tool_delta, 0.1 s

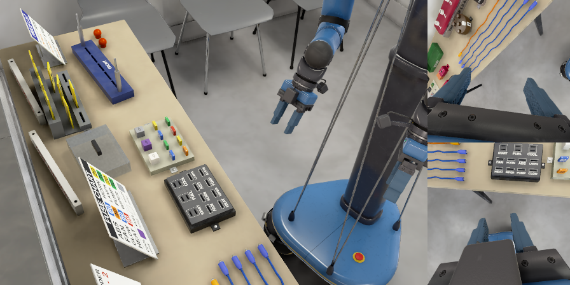R 210 966 997, -37 87 -32, -66 0 75, 42. L 412 846 673, -33 87 -38, 39 49 78, 94. Base. Camera 1216, 1 72 69, 100 -1 0

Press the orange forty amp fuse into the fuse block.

R500500501 L500500501 B510500492
